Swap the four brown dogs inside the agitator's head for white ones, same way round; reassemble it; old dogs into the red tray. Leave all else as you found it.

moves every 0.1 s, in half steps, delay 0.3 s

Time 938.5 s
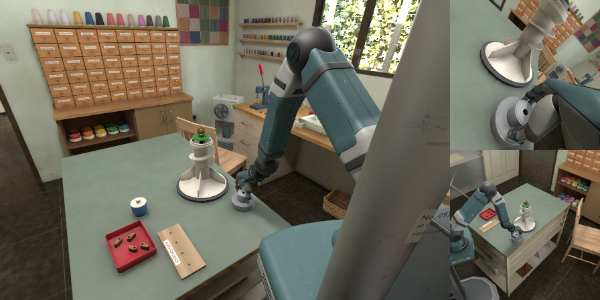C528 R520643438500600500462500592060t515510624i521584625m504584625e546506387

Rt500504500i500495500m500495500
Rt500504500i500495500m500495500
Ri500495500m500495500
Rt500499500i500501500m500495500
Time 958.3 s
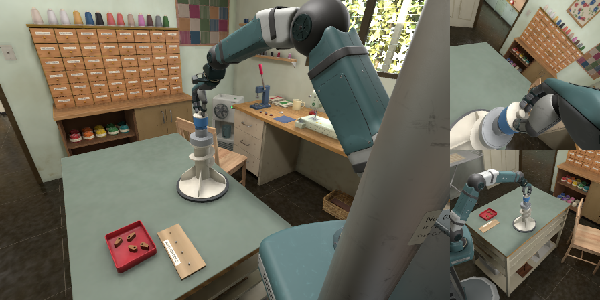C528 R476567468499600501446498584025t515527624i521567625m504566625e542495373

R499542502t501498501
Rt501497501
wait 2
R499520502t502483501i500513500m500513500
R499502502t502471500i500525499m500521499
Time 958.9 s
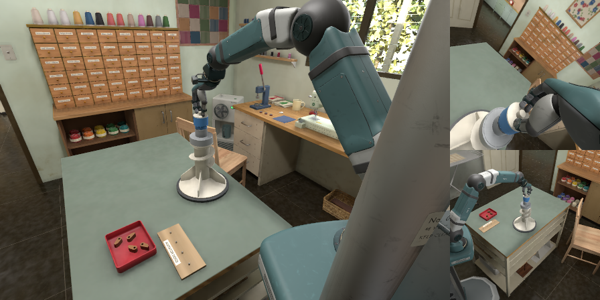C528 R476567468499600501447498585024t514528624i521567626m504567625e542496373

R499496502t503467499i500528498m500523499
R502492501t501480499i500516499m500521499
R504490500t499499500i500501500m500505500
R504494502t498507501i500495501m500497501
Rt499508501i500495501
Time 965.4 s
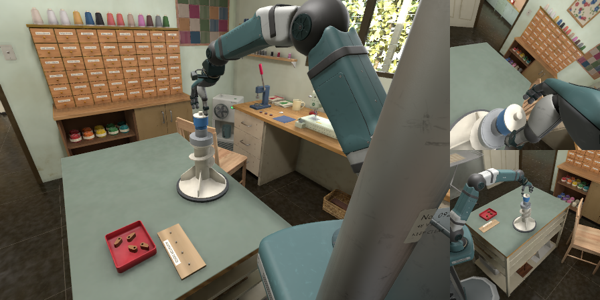C528 R476559468500600500446500584078t515500624i522593625m504593626e542495372

R500488500
hold
hold
hold
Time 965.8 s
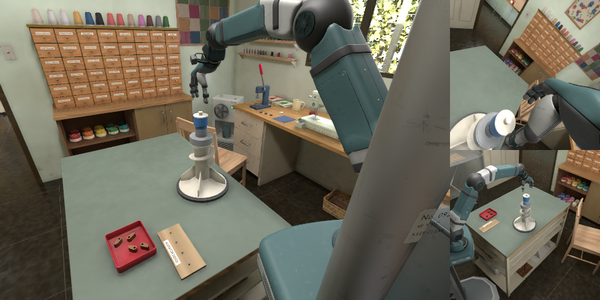C528 R477552468500600500446500584078t515500624i522593625m504593626e543494371

hold
hold
hold
hold
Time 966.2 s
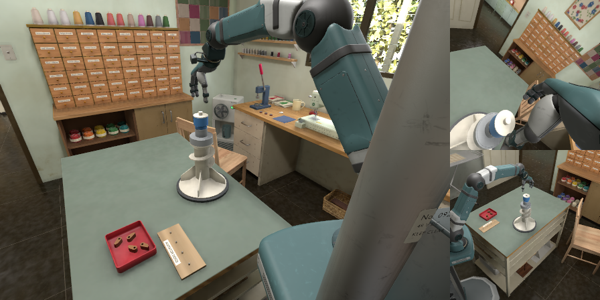C528 R477552468500600500446500584078t515500624i522593625m504593626e543494371

hold
hold
hold
hold
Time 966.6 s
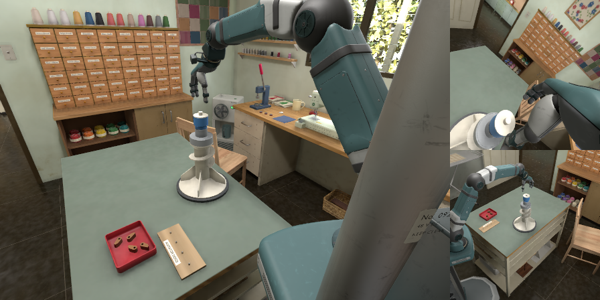C528 R477552468500600500446500584078t515500624i522593625m504593626e543494371

done
